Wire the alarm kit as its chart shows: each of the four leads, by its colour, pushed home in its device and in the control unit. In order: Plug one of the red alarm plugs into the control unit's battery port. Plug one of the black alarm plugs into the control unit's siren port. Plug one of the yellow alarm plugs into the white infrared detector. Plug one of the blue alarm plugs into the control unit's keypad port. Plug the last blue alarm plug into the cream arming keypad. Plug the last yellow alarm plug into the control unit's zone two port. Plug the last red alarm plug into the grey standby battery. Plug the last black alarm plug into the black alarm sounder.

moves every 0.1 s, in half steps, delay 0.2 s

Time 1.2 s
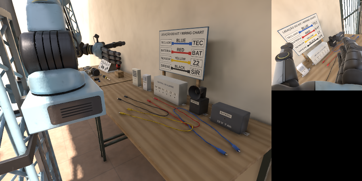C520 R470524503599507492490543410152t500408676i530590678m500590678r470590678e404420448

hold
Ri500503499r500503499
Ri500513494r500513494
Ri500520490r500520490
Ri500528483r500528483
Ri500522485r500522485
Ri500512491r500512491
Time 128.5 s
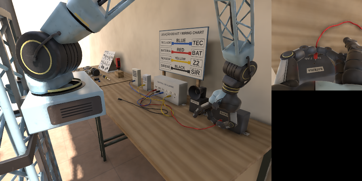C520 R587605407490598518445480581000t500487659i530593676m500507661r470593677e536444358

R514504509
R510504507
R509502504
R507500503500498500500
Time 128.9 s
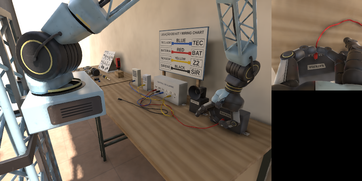C520 R591606409490598518446479581000t500487659i530593676m500507661r470593677e537446359

R506496505500496500500t500510494i500501500m500484490r500501499
R505492507501494498500t500512493m500481488
R507488508501492498500t500513492m500479486
R509486509501492498500t500515490m500477483
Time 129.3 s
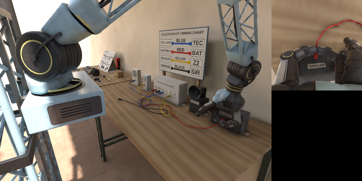C520 R591606409489598518444479580000t500487659i530594676m500507661r470594677e538446360

R511490510t500517489m500475481
R513492511t500518488m500474480
R516494512
R516494512m500473480
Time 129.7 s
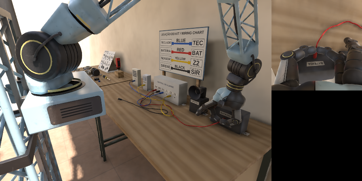C520 R592604410489598517441479578000t500487659i530594676m500507662r470594676e537446359

hold
hold
hold
R505496504
R496498498
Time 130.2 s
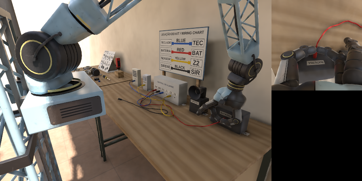C520 R593604410488598517441479578000t500487660i530594676m500507662r470594676e538447360

hold
R496498500
R496498500
hold
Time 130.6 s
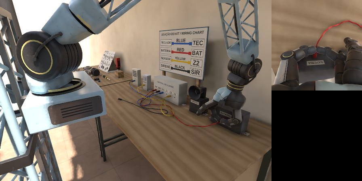C520 R593604410489598517441480578000t500487660i530594676m500507662r470594676e537446360

hold
R497498501t500516489i500503499m500476482r500503499
Rt500506494i500515493m500490490r500515493
Rt500495499i500518490m500507497r500518490
Rt500491498i500521487m500513498r500521487
R500498500t500490499i500516489m500515499r500516489
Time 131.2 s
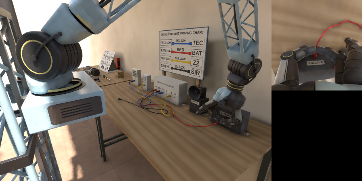C520 R593604410489598517441479578000t500487660i530599674m500507662r470599674e537446360

Rt500493500i500512490m500510501r500513490
Rt500497500m500503501
R498498499i500505496
R491490491
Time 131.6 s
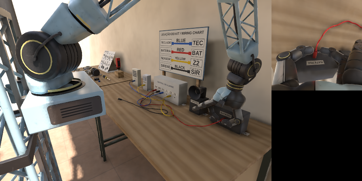C520 R592604410489598518441480578019t500478658i530621660m500520659r470621660e537446359

R483480485i500505496
R470472483500498500500i500504496
R463470489501496498500i500502498
R456474503501490494500
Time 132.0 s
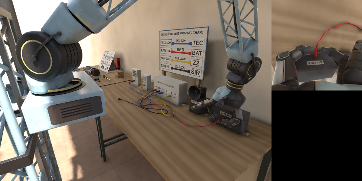C520 R591602409490598518441480578020t500477658i530623659m500520660r470625657e536444358

R452478517501486489500
R441480536501480485500
R430480548501476480500
R421482562498472477500
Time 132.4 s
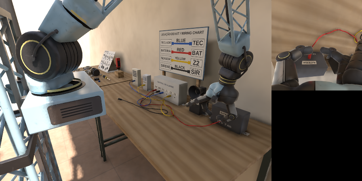C520 R582597409493598518435482574020t500477658i530625657m500520660r470625657e530436358

R420484566499470475500
R428486561498472477500
R440490551498476481500
R447492546498480486500
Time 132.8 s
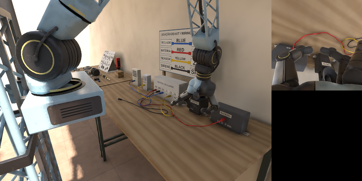C520 R568593421505598517420494560020t500477658i530625657m500520660r470625657e521425369

R450494545497482488500
R453492542496482489500
R454492540496482489500
R457494539498482490500
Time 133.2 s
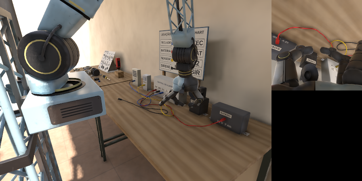C520 R556591430514597517412505547020t500477658i530625657m500520660r470625657e512418386

R453496542498480490500
R450498545497480492500
R449496546497480492500
R445496549497478492500e446492565
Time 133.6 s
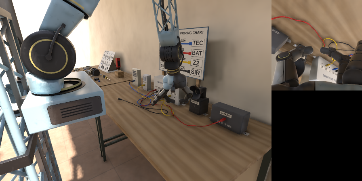C520 R547590439519597518407512535020t500477658i530625657m500520660r470625657e502415401

R436496556495474493500e444492562
R428496563495470493500
R421498571496466494500
R418500574497466496500
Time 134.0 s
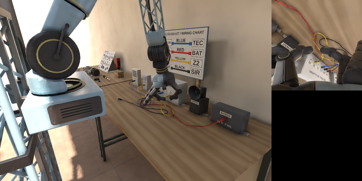C520 R536589449521596519403518519020t500477658i530625657m500520660r470625657e492413414

R417502576496466498500
R417502576496464498500
R416506577494464499500
R417508576494464499500
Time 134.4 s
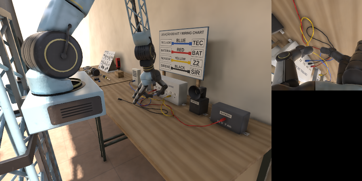C520 R519589464520596521402521495020t500477658i530625657m500520660r470625657e480412426

R417512576491466500500
R418514574491466500500
R418516574490464502500
R419518576489464504500
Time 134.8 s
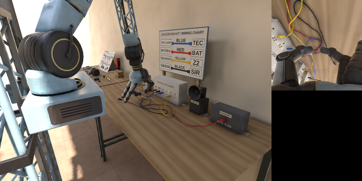C520 R502591480515597521407521469020t500477658i530625657m500520660r470625657e469414436

R420520575487466505500
R420524575485466504500e492532545
R421526573487466505500e497538547
R427526569488468506500e505540545
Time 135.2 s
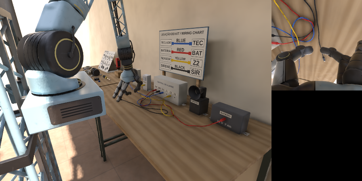C520 R485595495509598516418516446020t500477658i530625657m500520660r470625657e465419444

R438524559490472506500e510538538
R449526546491478505500e512538535
R460530536491482505500e515540534
R472536526491488505500e515542534
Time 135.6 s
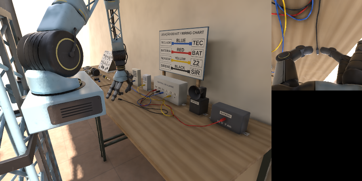C520 R469600509503600507432508427020t500477658i530625657m500520660r470625657e464426454

R485538513494494504500e512538530
R494534504495498502500e509530522
R500518500e506516512
Re503506504
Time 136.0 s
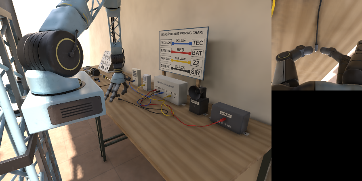C520 R463607515500600501439501421020t500477658i530625657m500520660r470625657e466435461

hold
hold
R504506497499500502500
R506514496496500503500
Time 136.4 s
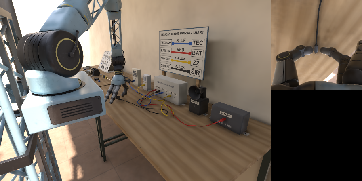C520 R463610515500600500439500421020t500477658i530625657m500520660r470625657e467437462

R507522495496500505500
R505524498
R503522499
R501518498499500502500t500502500m500498500
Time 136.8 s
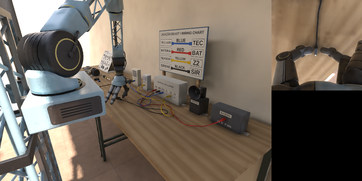C520 R464612514498600498439497421020t500477658i530625657m500520660r470625657e470439463

R499514497t500505500m500495500
Rm500495500
R499506497m500495500
Rt500503501m500495500
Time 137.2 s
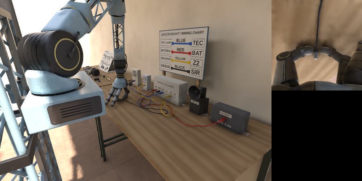C520 R464616514497600497439496421016t500479657i530625657m500518660r470625657e472442465

R499508497m500495500
R499508497t500503501m500495500
Rt500503501m500495500
Rt500500501m500500501
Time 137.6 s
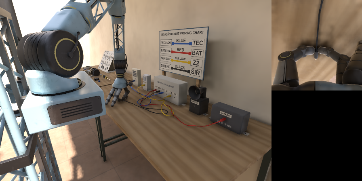C520 R464616514497600498439497421006t500483657i530625657m500512660r470625657e472443465

Rt500503498i500497503m500492495r500498501
Rt500508495i500493506m500484489r500495504
Rt500513492i500493506m500478484r500492507
R499502497t500513494i500492506m500478486r500492506
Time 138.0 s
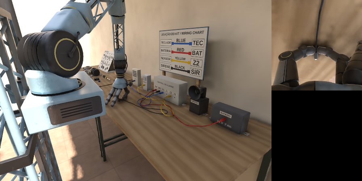C520 R464616514497600498439496421002t500484657i530625657m500510660r470624658e472443465

R500498500i500492506m500480487r500493505
R502498501t500510496i500492506m500484491
R502496501t500509496i500492505m500485492r500494504
R501484498i500492505m500486492
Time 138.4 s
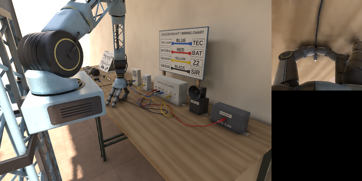C520 R464616514497600497439496421000t500485656i530616664m500507658r470615665e473443465

R503470499501502498500e485474486
R506452492504506497500i500494503r500497502
R510444483504510495500t500509496i500494504m500487493r500496502
R522444468509520495500t500507497i500492504m500490494r500495503
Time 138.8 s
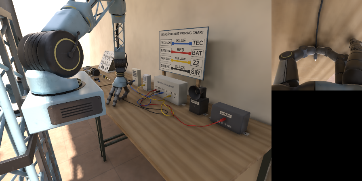C520 R464613514497600497439496421000t500485657i530607670m500507659r470609669e472440463

R531450453512530494500t500508496i500492504m500488493r500494503
R543454439514540494500t500506497i500496502m500491495r500494503
R547456429516546494500i500501499r500497501
R552458423520548496500t500505498i500506497m500493496r500501499
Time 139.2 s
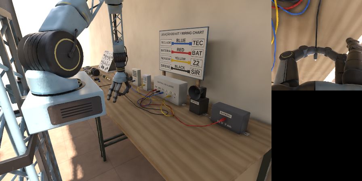C520 R469602508500600503428502430000t500486658i530599674m500507659r470604672e468429454

R557462423520548496500t500503499i500509495m500495498r500507496
R560468420517550497500i500511494r500510494
R563472419516550499500i500510494r500510494
R570478418513550500500t500504498i500508495m500494496r500508495
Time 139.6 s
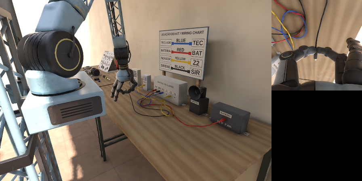C520 R479593494506599516410512459000t500486658i530603672m500507660r470603672e463417443

R573480417513550502500m500493496
R574486420510550503500t500505498r500502499
R576490421507548503500t500505497i500500499m500492495r500499500
R579496423505548504500t500506497i500499501m500491495r500498501
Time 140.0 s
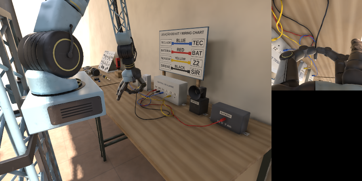C520 R493588477513597523401515495000t500486658i530613666m500507660r470614666e466411432

R581500424503548504500
R582504426502546505500i500498501m500489494r500499501
R585506430504546506500t500507496i500497502m500488493r500498501
R588512436504546506500
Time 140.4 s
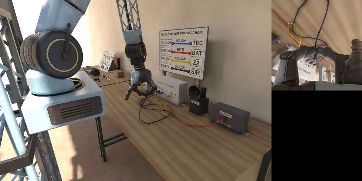C520 R510587461518596522405511530000t500486658i530613666m500507660r470612666e475409423

R589518443503544508500t500508496i500498501m500487492r500497502
R592526456502540510500
R599532465501538512500t500509495i500497502m500485491r500498502
R600540477500536513500
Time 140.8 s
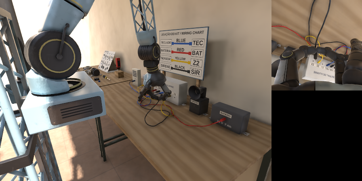C520 R527590448519597518419505559000t500486658i530610668m500507661r470610668e489411414

R596544489500532513500t500510494i500497502m500484489r500497502
R581542497501526512500e572550484
R566536501500518509500t500511493i500497502m500482488r500497502e556544494
R554532508500512504500i500496502r500496502e542540505
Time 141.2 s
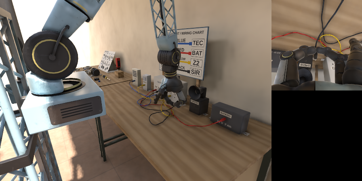C520 R547598443514598514437498577000t500487658i530608670m500507661r470608669e507421407

R547532514501508503500t500512493i500496502m500481487r500496502e535538510
R540530515t500511494i500494503m500483489r500495503e527534513
R529524514t500508495i500493504m500487492r500493503e521528512
R515512510i500493503r500494503e512516508
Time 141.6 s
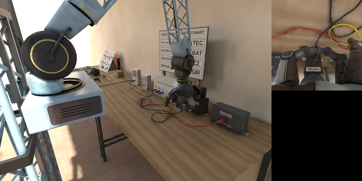C520 R560605444510599513445495584000t500487658i530603672m500507661r470603672e517429407

R505504504i500495502r500495502e505506504
Rr500497501
hold
hold
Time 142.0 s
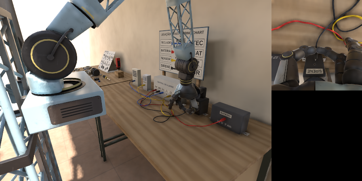C520 R564608446510599513446495584000t500487658i530595676m500507661r470597675e520433409

R510494503
R520486505
R522490509
R516500508
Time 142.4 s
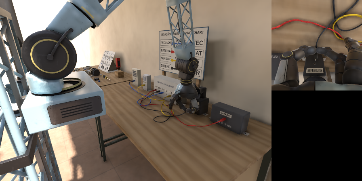C520 R565607446510599513446495584000t500487658i530595676m500507661r470595676e520433409

R512506508
R510504507
R506502505
R507498503
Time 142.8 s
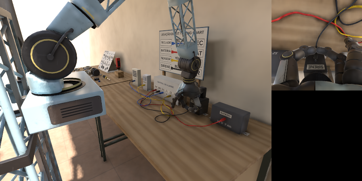C520 R568607448510599513446495584000t500487658i530595676m500507661r470595676e521434409

R505490503500498500500t500510494m500484490
R506482505500496500500t500511493m500482488
R506478505t500513492m500480486
R510478507501496498500t500514491m500478484
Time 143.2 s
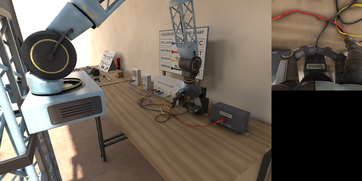C520 R568607448510599513445495583000t500487658i530595676m500507661r470595676e521434409

R511482510t500516490m500475482
R514488511t500517489m500474481
R516492512
R517492510t500518488m500473480
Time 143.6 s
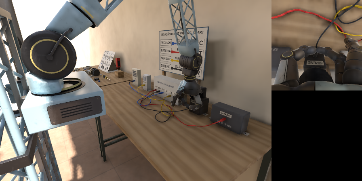C520 R569604448509599513443495582000t500486659i530595676m500507662r470595676e520432408

hold
hold
hold
R505494503
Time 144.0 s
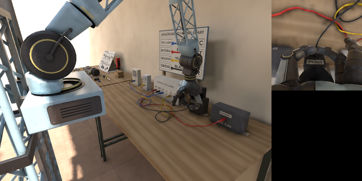C520 R569604449510599513443495582000t500487660i530595676m500507662r470595676e520433408

R498496499
R496496498
hold
hold
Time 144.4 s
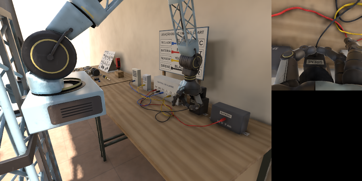C520 R569604449510599513443495582000t500487660i530595676m500507662r470595676e520432408

R498496499t500516488i500503499m500476481r500503499
R500496500t500506494i500513493m500490490r500513494
Rt500495498i500524486m500507496r500522487
Rt500491498i500521487m500513498r500521486
Rt500490499i500516489m500514499r500516489
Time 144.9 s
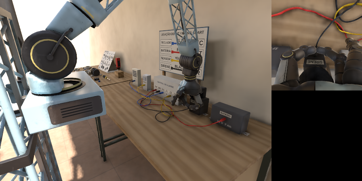C520 R569604449510599513443495582000t500486659i530602673m500507661r470602673e520432408

R500500500t500493500i500509492m500510501r500510492
Rt500497500m500503501r500506495
Ri500502498
R495496496t500501500i500505496r500505496
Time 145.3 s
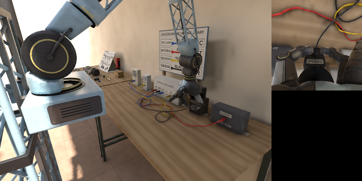C520 R569604449510599513443495582020t500477658i530622659m500521660r470622659e520432408

R485488490i500505496
R475478483
R467472477r500501499
R461464475
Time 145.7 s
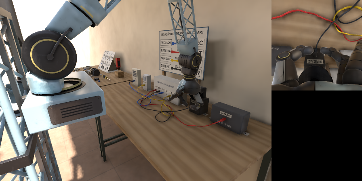C520 R568602448510599513443495582019t500478658i530625657m500520660r470624657e519431407

R456456472
R448444470501500498500t500496500m500503500
R440432464501504494500t500493500m500507500
R434426462501506489500t500489501m500510500
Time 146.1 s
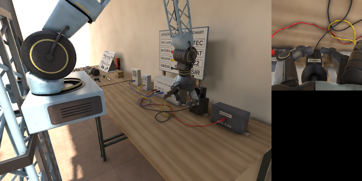C520 R559594442511599514443495582019t500478658i530623658m500520660r470625657e512423403

R435426464503508484500t500488501m500511500
R446440470503508484500t500488505m500512505
R462458477502506487500t500488510m500512510
R479476488501504494500t500491510m500510511
